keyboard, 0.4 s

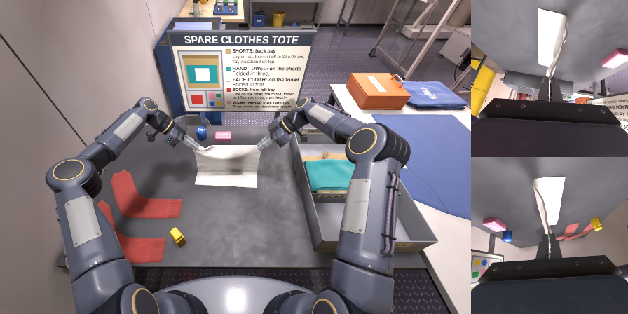R 99 595 575, -68 73 -8, 0 -10 -99, 4. L -159 595 576, 68 73 -7, 0 10 100, 3. Base. Head 0 49. Camera 783, 0 75 66, 100 0 0

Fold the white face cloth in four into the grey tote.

R> f25 w23 i1 z2 L> f26 w22 x3
